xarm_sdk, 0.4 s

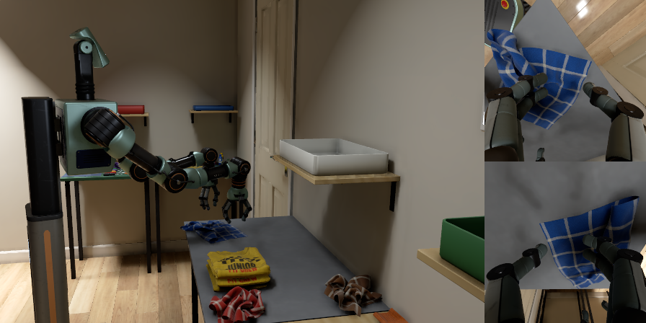R 627 -69 843, 1 14 -99, -98 20 2, 50, tips 0 -34 145, 12 32 147, -12 33 147. L 600 140 853, 1 -5 -100, 86 50 -2, 50, tips 0 34 145, 12 -33 146, -12 -33 147. Base. Camera -183 -1638 1413, 46 87 -18, 88 -47 1
right.set_servo_cartesian([627.4, -68.8, 843.0, 178.9, 8.0, -101.9])
right.set_gripper_position(338)
right.move_thumb(0.0, -34.4, 145.3)
right.move_index(11.5, 32.4, 146.8)
right.move_middle(-11.5, 33.2, 146.6)
left.set_servo_cartesian([600.3, 139.5, 852.6, -178.9, 2.9, 120.3])
left.set_gripper_position(339)
left.move_thumb(0.0, 34.5, 145.4)
left.move_index(11.5, -32.8, 146.4)
left.move_middle(-11.5, -33.0, 146.6)
base.move(0.0, 0.0, 0.0)

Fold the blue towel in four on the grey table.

right.set_servo_cartesian([633.5, -69.2, 808.3, 179.0, 3.0, -100.2])
right.set_gripper_position(340)
right.move_thumb(0.0, -34.9, 145.4)
right.move_index(11.5, 32.8, 146.4)
right.move_middle(-11.5, 33.3, 146.6)
left.set_servo_cartesian([600.4, 143.5, 811.2, -178.9, 0.3, 116.5])
left.set_gripper_position(342)
left.move_thumb(0.0, 34.4, 145.5)
left.move_index(11.5, -33.7, 146.5)
left.move_middle(-11.5, -33.5, 146.3)
